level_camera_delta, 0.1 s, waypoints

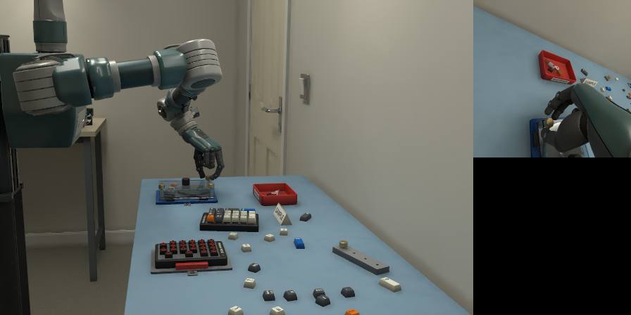R -79 341 1445, 1 100 -1, 92 -1 -39, 21, tips 15 29 124, 24 65 125, 6 65 125, -10 40 66, -22 39 59. Base. Camera 1246, 0 20 98, 100 -1 0

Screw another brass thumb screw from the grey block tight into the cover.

R501500497500406501499t499501500i500500500m500500500r500501499l500500500 B500499500
